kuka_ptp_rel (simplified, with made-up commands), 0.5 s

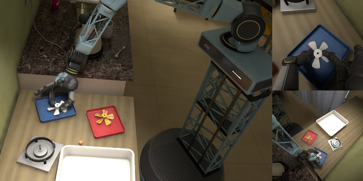R joints 39 77 8 80 -111 -25 132, 791 -312 835, 48 29 -83, 56 -82 4, 24, tips 0 -24 176, 30 117 163, 0 23 178, -30 117 163. Torso joints 763. Camera 1074 685 1974, -44 -58 -69, -87 47 16

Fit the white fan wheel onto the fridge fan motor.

PTP_REL {A1 -0.09, A2 -3.39, A3 -0.10, A4 2.80, A5 -0.10, A6 -0.01, A7 1.27}
GRIP(7.2)
SET_thumb({thumb_x 0.0, thumb_y 8.5, thumb_z -3.2})
SET_index({index_x 0.0, index_y -11.2, index_z 6.9})
SET_middle({middle_x 0.0, middle_y -12.7, middle_z -4.4})
SET_ring({ring_x 0.0, ring_y -11.2, ring_z 7.0})
